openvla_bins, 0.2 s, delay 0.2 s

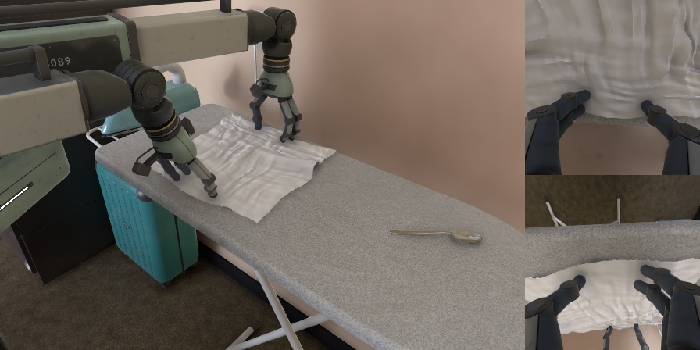R -133 12 773, 20 59 78, -76 -40 50, 72, tips 0 -47 145, 12 47 146, -12 38 147. L 27 -109 959, -3 86 51, -76 -35 55, 75, tips 0 49 145, 12 -38 147, -12 -47 146. Camera 1338, 0 -83 -56

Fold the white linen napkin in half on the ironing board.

128 128 128 129 127 130 138 128 128 128 128 128 128 128 126 128 128 128 128 128 128 128 140 128 128 128 128 130 128 128 128 128
